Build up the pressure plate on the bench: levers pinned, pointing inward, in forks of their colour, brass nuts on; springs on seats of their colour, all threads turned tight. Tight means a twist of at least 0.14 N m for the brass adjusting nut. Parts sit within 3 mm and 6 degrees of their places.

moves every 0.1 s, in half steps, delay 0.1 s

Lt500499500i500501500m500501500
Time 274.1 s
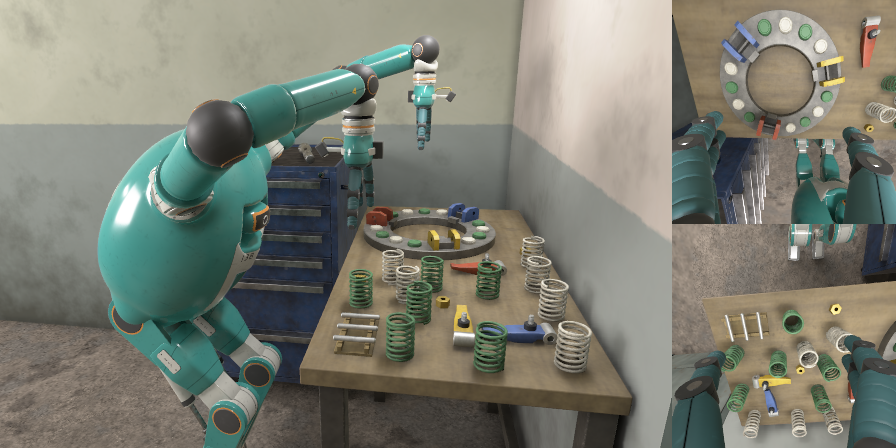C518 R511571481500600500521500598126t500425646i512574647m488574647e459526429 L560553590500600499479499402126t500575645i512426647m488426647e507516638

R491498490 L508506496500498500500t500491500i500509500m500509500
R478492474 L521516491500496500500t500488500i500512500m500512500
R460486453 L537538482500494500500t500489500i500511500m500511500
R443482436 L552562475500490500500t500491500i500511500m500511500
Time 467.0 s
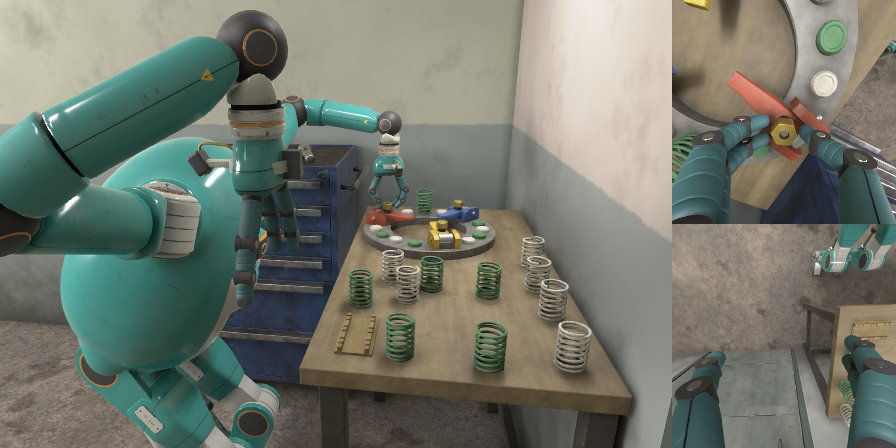C518 R480558384500600500517500599126t500425646i512574647m488574647e417534365 L539602604500600500407500464032t500525646i512476647m488476647e469537630

L500500500500380500500e499504502
L502500501501380498500
L503500499501380498500
L500500500500380500500
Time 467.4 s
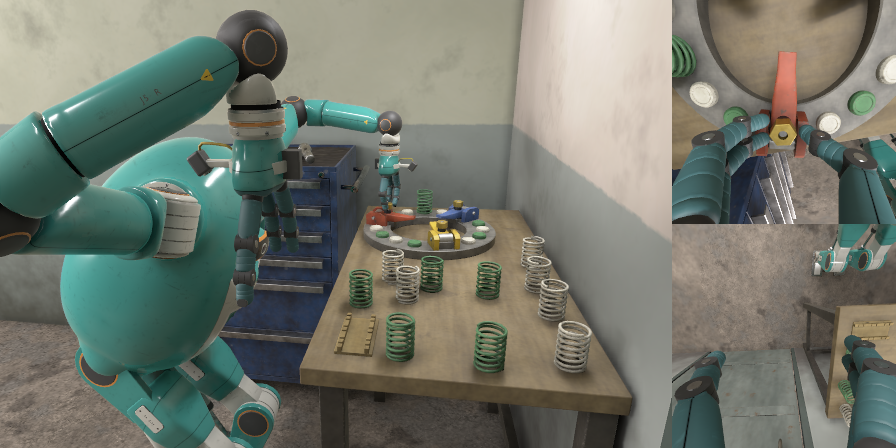C518 R480558384500600500517500599126t500425646i512574647m488574647e417534365 L539602604500600500469500405032t500525646i512476647m488476647e469537630

L500500500500380500500
L500500500501380498500
L500500500501380498500
L502500501500380500500e502504501
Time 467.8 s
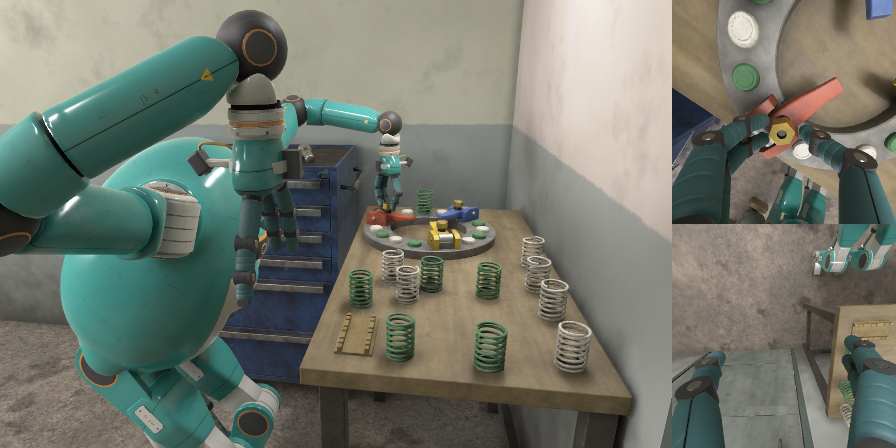C518 R480558384500600500517500599126t500425646i512574647m488574647e417534365 L539602604500600500555500416032t500525646i512476647m488476647e469537629

L502500501500380500500
L500500500500380500500
L499500502500380500500
L499500502501380498500
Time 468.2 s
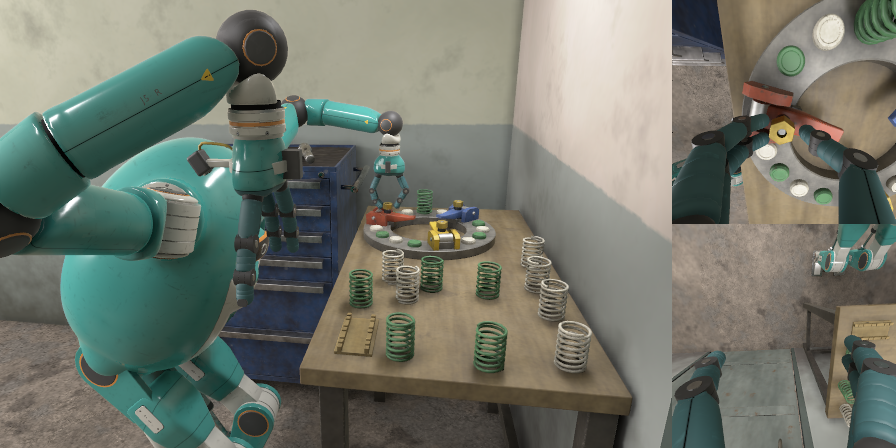C518 R480558384500600500517500599126t500425646i512574647m488574647e417534364 L539602604500600500600500490032t500525646i512476647m488476647e469537629

L499500502501380498500
L500500500500380500500e499504502
L500500500500380500500
L500500500500382500500
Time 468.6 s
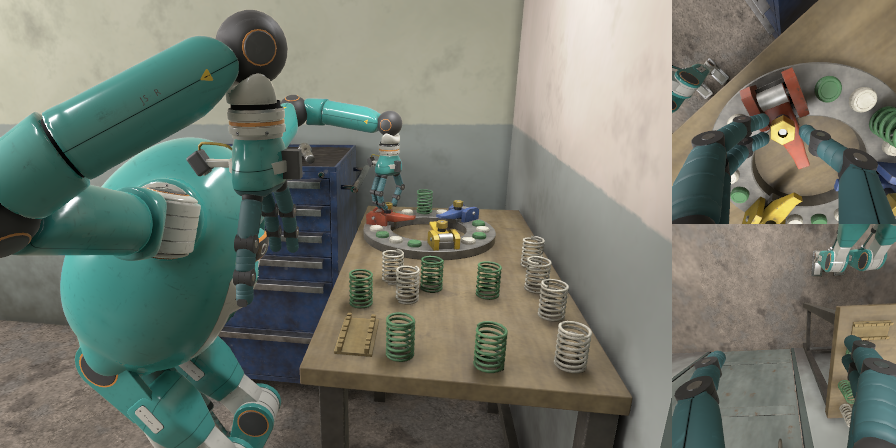C518 R480558384500600500517500599126t500425646i512574647m488574647e417534364 L539602604500600500570500572032t500525646i512476647m488476647e469536629

L497500501500384500500
L498500499501396498500
L500500500501416498500
L500500500500452500500
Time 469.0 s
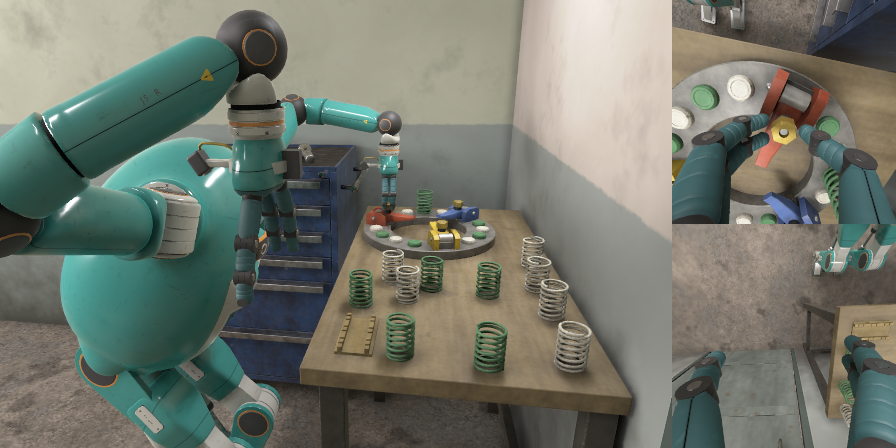C518 R480558384500600500517500599126t500425646i512574647m488574647e417534364 L538602604500600500497500600032t500525646i512476647m488476647e468536629

hold
L500500500500498500500
hold
Lt500495500i500504500m500505500
Lt500494500i500505500
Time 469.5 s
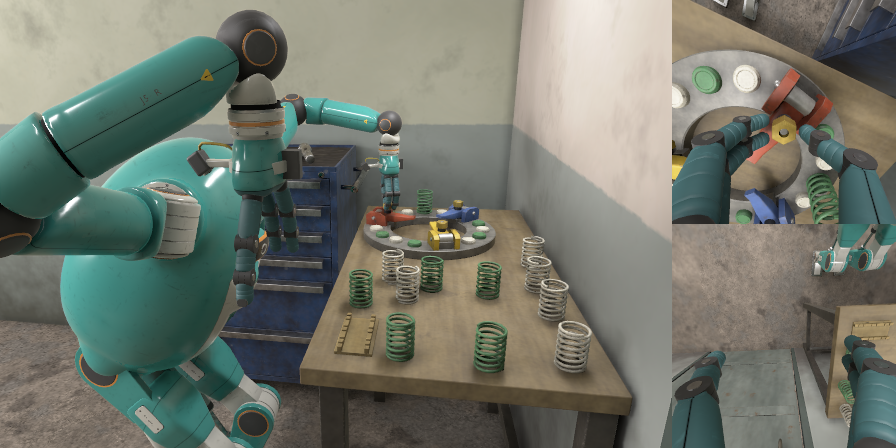C518 R480558384500600500517500599126t500425646i512574647m488574647e417534364 L538602604500600500483500599032t500525646i512476647m488476647e468536629

Lt500494500m500505500
Lt500496500i500505500m500504500
Lt500494498i500503499m500504499
Lt500484493i500511496m500512496
L500500500500506500500t500476488i500517493m500517493
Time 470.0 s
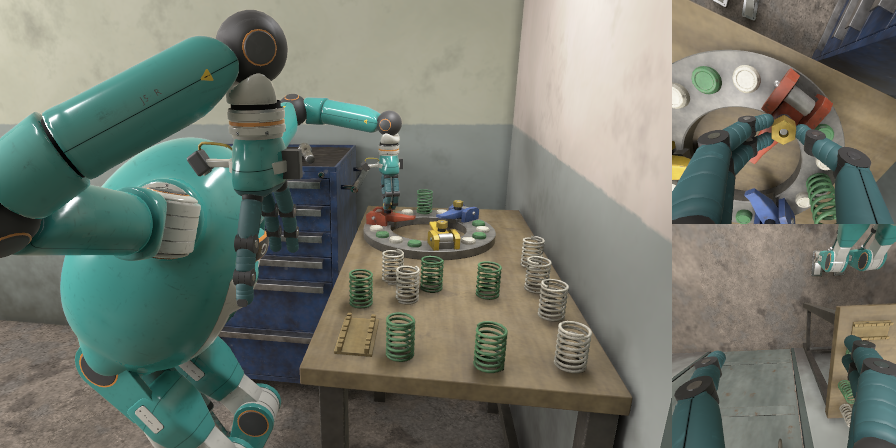C518 R480558384500600500517500599126t500425646i512574647m488574647e417534364 L538602604500600500483500599021t500520646i512481647m488482647e468536629

L500502500500536500500t500480490i500514494m500514494
L501500498499570502500t500480492i500515495m500514495
L501500498499596502500t500480491i500516494
L500500500500612500500t500478490i500518493m500515494e501508503
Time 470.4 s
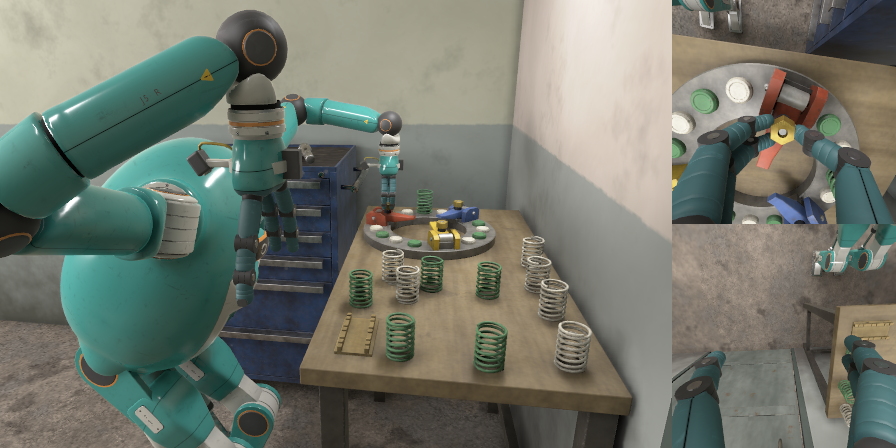C518 R480558384500600500517500599126t500425646i512574647m488574647e417534364 L539602604500600500518500598018t500518645i512481646m488484646e469536629

L500500500500618500500
L500500500500620500500t500479491i500517494
L500500500500620500500
L500500500500620500500
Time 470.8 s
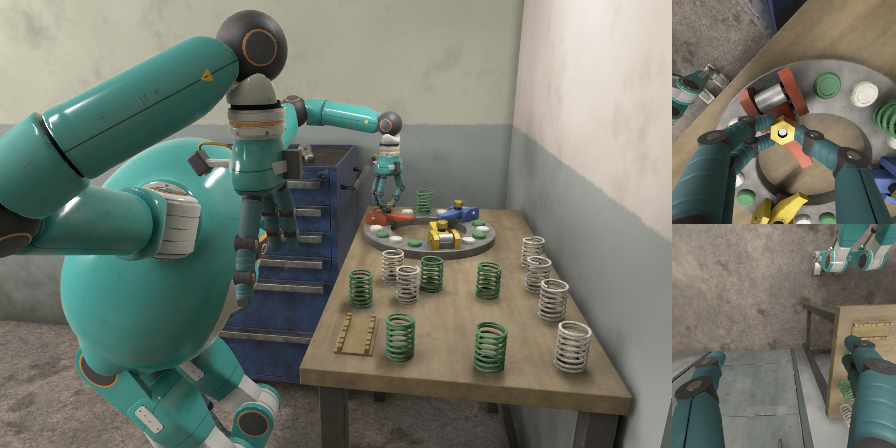C518 R480558384500600500517500599126t500425646i512574647m488574647e417534364 L539602604500600500587500549018t500517645i512481646m488484646e469537629

L500500500500620500500
L500500500500620500500t500481492m500514495
L500500500502620501500
L502500501500620500500i500516494m500513495
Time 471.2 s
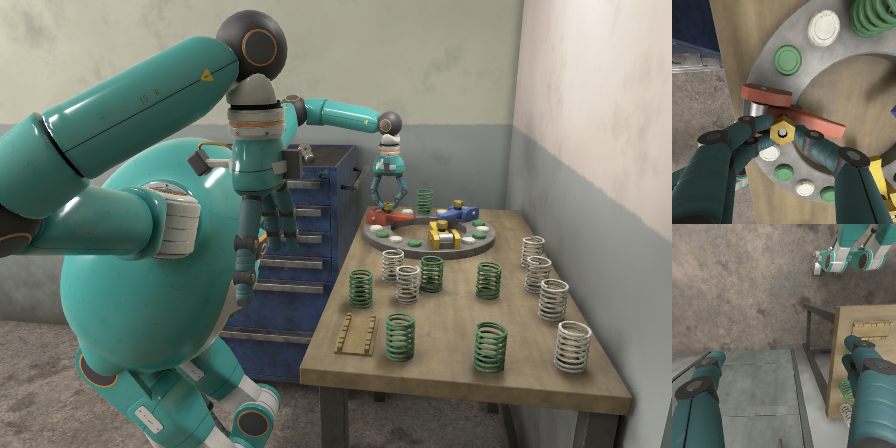C518 R480558384500600500517500599126t500425646i512574647m488574647e417534364 L539602604500600500593500462018t500517645i512481646m488484646e469536629

L502500501499620502500e501506503
L500500500500620500500t500482492
L500500500500620500500
L500500500499620502500
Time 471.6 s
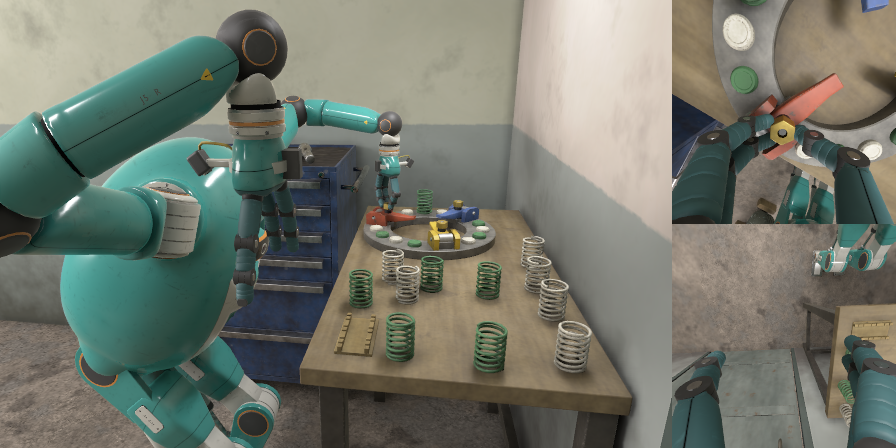C518 R480558384500600500517500599126t500425646i512574647m488574647e417534365 L538602604500600500529500404018t500517645i512481646m488484646e469537630

L500500500499620502500
L500500500500620500500
L500500500500620500500
L501500498499620502500e501508503
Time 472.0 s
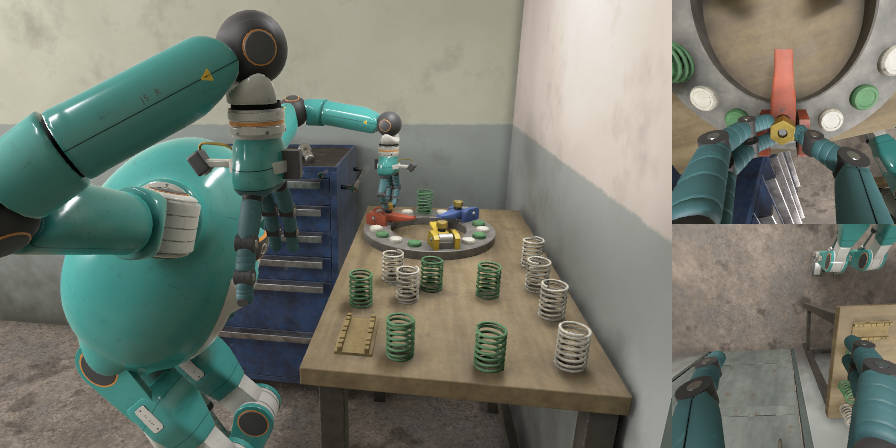C518 R480558384500600500517500599126t500425646i512574647m488574647e417534365 L538602604500600501443501418018t500517645i512481646m488484646e469537630

L501500498499620502500
L501500498499618502500
L500500500499606502500
L502500501500588500500
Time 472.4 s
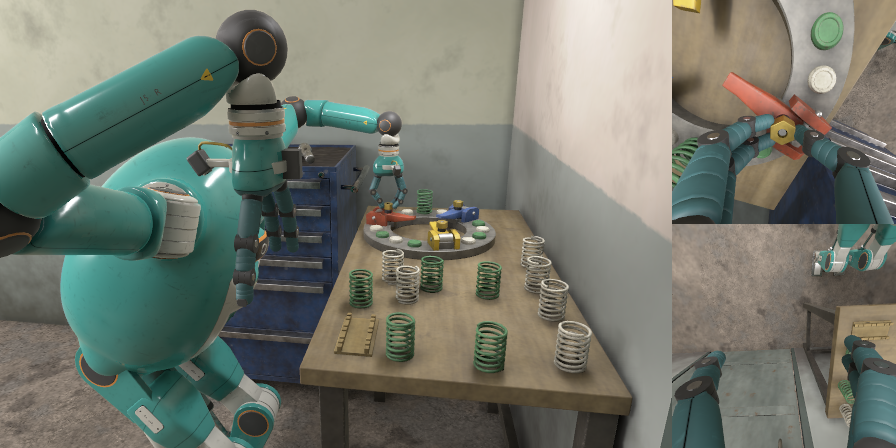C518 R480558384500600500517500598126t500425646i512574647m488574647e417534365 L538602604500600501400500491018t500517645i512481646m488484646e469537630

L501500498500552500500
L501500498
hold
L500500500500500500500
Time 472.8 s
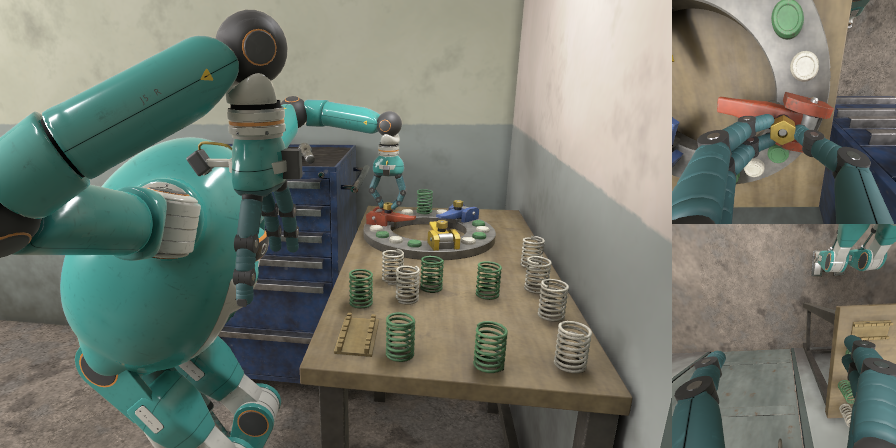C518 R480558384500600500517500599126t500425646i512574647m488574647e417534364 L538602604500600501403500522018t500518645i512481646m488484646e469537630

hold
Lt500486495i500512496m500510497
Lt500495499i500504499m500503499
Lt500501500i500499500m500499500
Lt500502500i500498500m500498500
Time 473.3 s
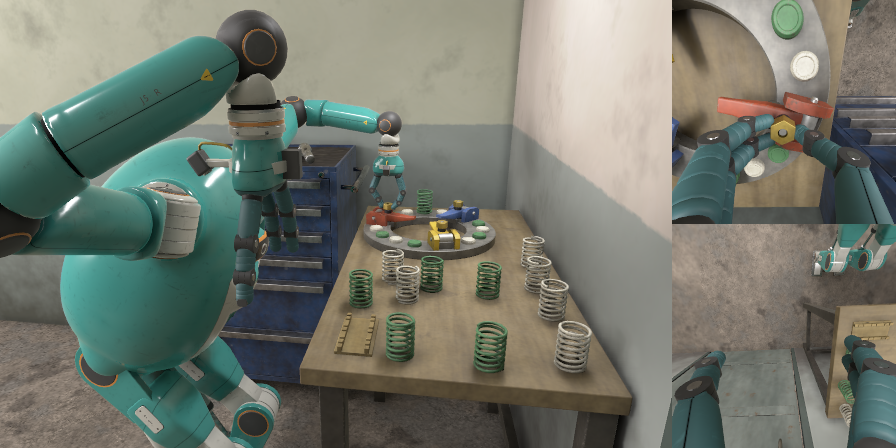C518 R480558384500600500517500599126t500425646i512574647m488574647e417534364 L538602604500600501403500522019t500518646i512481646m488483646e469537630

Lt500503500i500497500m500497500
Lt500503500i500496500m500496500
Lt500503500i500497500
Li500499500
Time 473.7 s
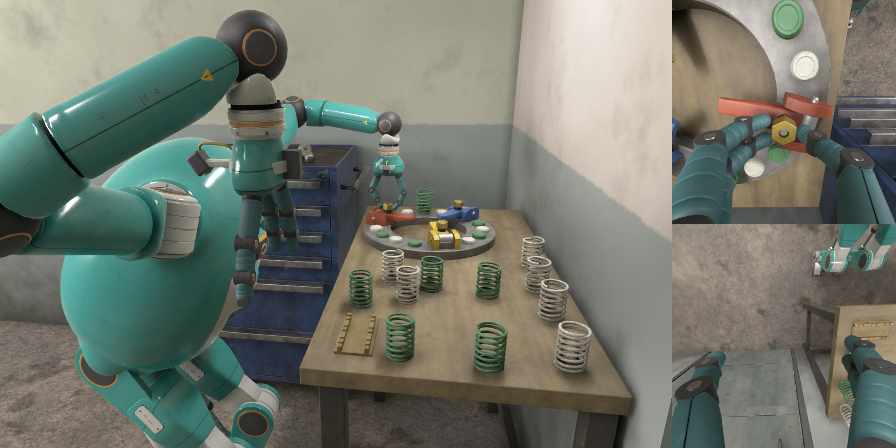C518 R480558384500600500517500599126t500425646i512574647m488574647e417534364 L538602604500600501403500522026t500522646i512477646m488480646e469537630

Lm500498500
Lt500501500m500498500
L500500500500498500500t500501500m500498500
L501500498500482500500t500501500
L501500498500462500500t500501500
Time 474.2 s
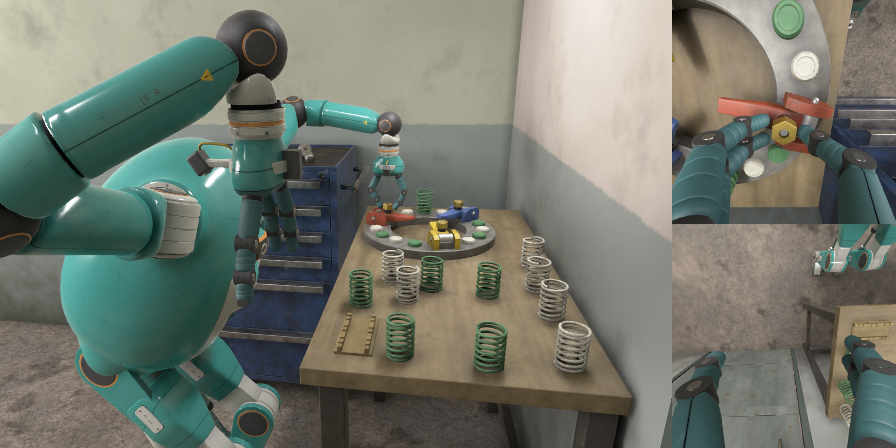C518 R480558384500600500517500599126t500425646i512574647m488574647e417534364 L538602604500600501402500522030t500524646i512477646m488477646e469537630

L500498500500428500500i500499500
L500498500501398498500
L500500500501384498500
L501500498501380498500
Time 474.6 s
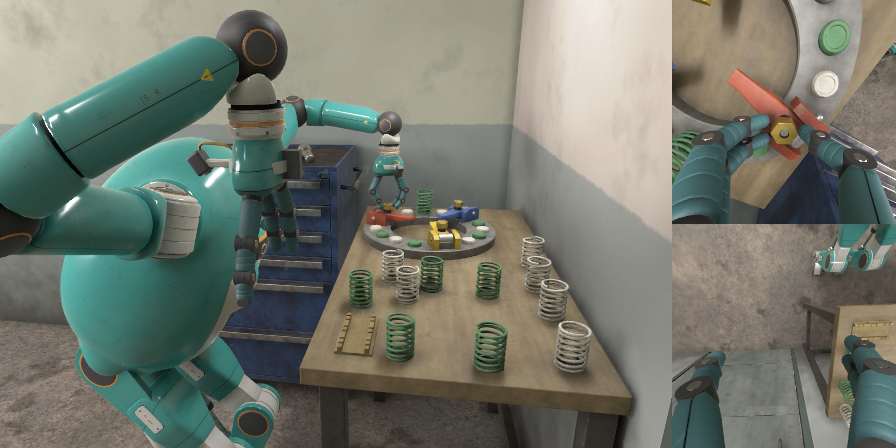C518 R480558384500600500517500599126t500425646i512574647m488574647e417534364 L538602604500600501404500472031t500525646i512476646m488477646e469537630

L501500498498380499500e501506503
L501500498498380499500
L502500501501380498500
L500502500503380499500
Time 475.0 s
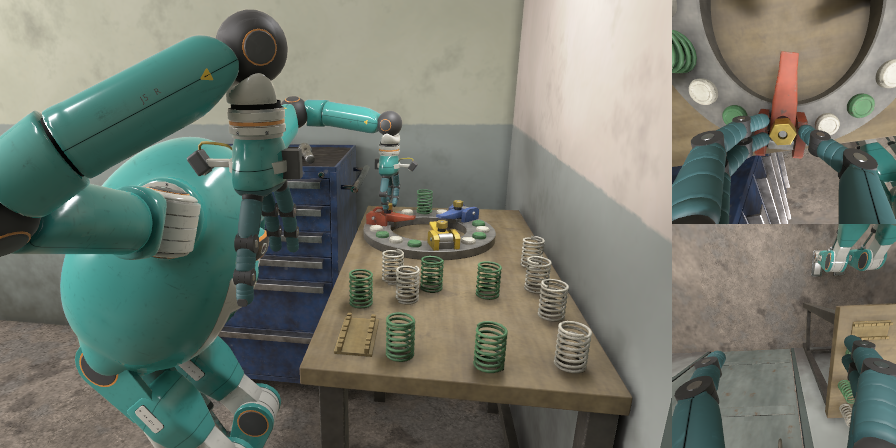C518 R480558384500600500517500599126t500425646i512574647m488574647e417534365 L539602604500600500462500408031t500525646i512476646m488477646e469537630

L500500500500380500500
L500500500500380500500
L501500503501380498500
L502500501501380498500
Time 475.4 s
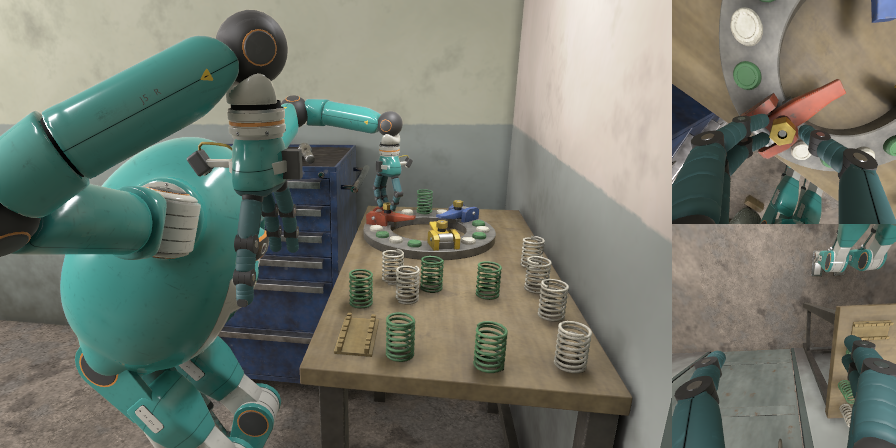C518 R480558384500600500517500599126t500425646i512574647m488574647e417534365 L539602604500600500558500418031t500525646i512476646m488477646e469537630

L500500500500380500500
L500500500500380500500e502504501
L500500500501380498500
L500500500501380498500
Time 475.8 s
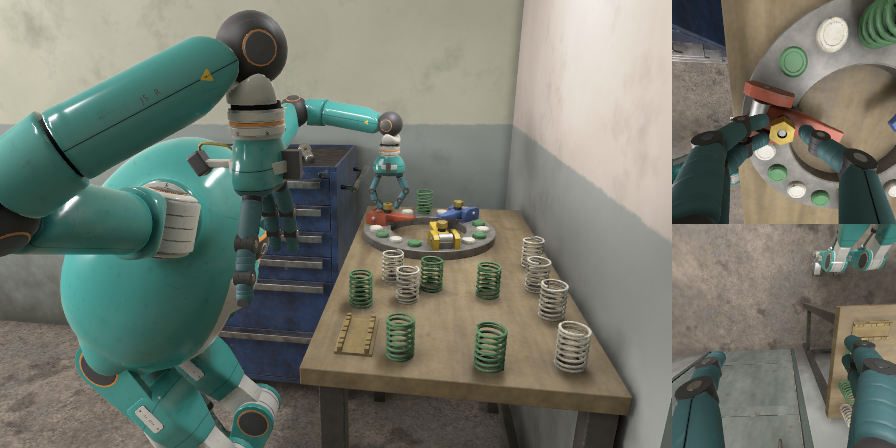C518 R480558384500600500517500599126t500425646i512574647m488574647e417534365 L539602604500600500600500494031t500525646i512476646m488477646e469537629

L499500502500380500500
L499500502500380500500
L499500502500382500500
L500500500501382498500e499504502
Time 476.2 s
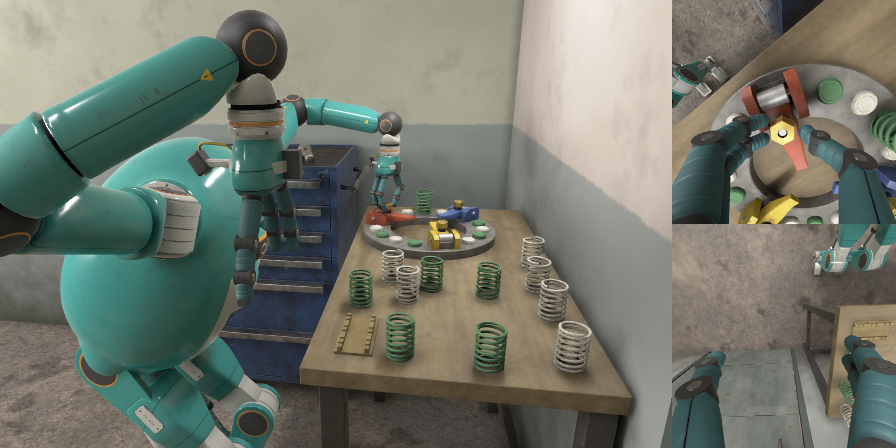C518 R480558384500600500517500599126t500425646i512574647m488574647e417534365 L539602604500600500567500574031t500525646i512476646m488477646e469536629

L500500500501380498500
L499500497501386498500
L497500501500412500500
L500500500500444500500
